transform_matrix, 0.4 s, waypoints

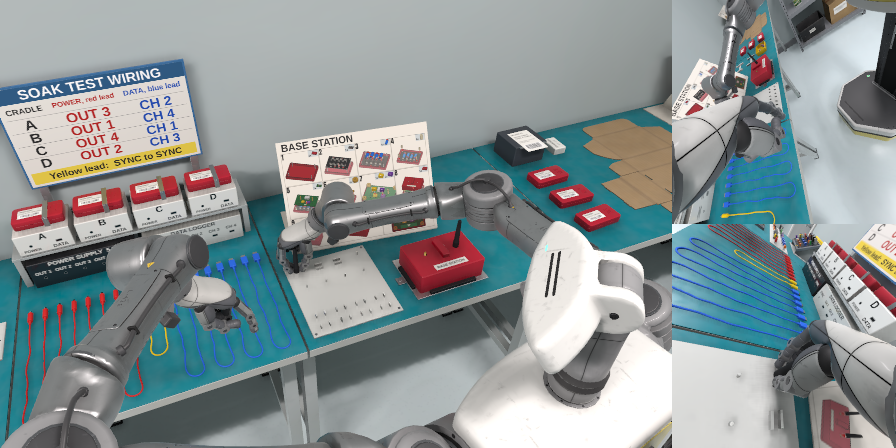R 779 22 22, 0 0 -100, 59 81 0, 12, tips 16 37 135, 25 65 136, 7 64 136, -11 44 71. L 512 322 231, 0 14 -99, -6 99 14, 0, tips 27 -85 102, 31 -119 131, 6 -44 70, -11 -41 63. Base. Camera -113 455 998, 65 -40 -65, -54 -84 -1
right matrix: -0.811 0.586 -0.001 0.779 0.586 0.811 0.001 0.022 0.001 0.000 -1.000 0.022; gripper: 0.012; thumb: 0.016 0.037 0.135; index: 0.025 0.065 0.136; middle: 0.007 0.064 0.136; ring: -0.011 0.044 0.071
left matrix: -0.998 -0.065 0.001 0.512 -0.064 0.988 0.143 0.322 -0.011 0.143 -0.990 0.231; gripper: 0.000; thumb: 0.027 -0.085 0.102; index: 0.031 -0.119 0.131; middle: 0.006 -0.044 0.070; ring: -0.011 -0.041 0.063
base: 0.000 0.000 0.000

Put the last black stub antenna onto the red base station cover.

right matrix: -0.811 0.586 -0.001 0.779 0.586 0.811 0.001 0.022 0.002 0.000 -1.000 0.022; gripper: 0.000; thumb: 0.017 0.046 0.132; index: 0.025 0.060 0.134; middle: 0.007 0.059 0.134
left matrix: -0.998 -0.065 0.001 0.512 -0.064 0.987 0.145 0.322 -0.011 0.145 -0.989 0.231; thumb: 0.027 -0.085 0.103; middle: 0.006 -0.043 0.070; ring: -0.010 -0.040 0.064
